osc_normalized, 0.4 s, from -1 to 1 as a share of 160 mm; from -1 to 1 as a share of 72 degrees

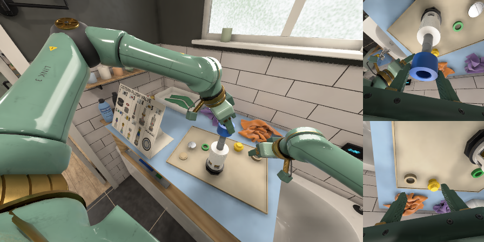R 557 -96 1015, 45 20 -87, -43 90 -2, 74. L 482 65 1166, 33 -39 -86, 75 67 -2, 54. Base. Camera 122 43 1443, 68 38 -63, 49 -87 0

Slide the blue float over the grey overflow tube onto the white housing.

[0.000, 0.000, 0.000, 0.000, 0.000, 0.000, -0.34, 0.001, 0.006, -0.272, 0.000, 0.000, 0.000, 0.20, 0.000, 0.000, 0.000]
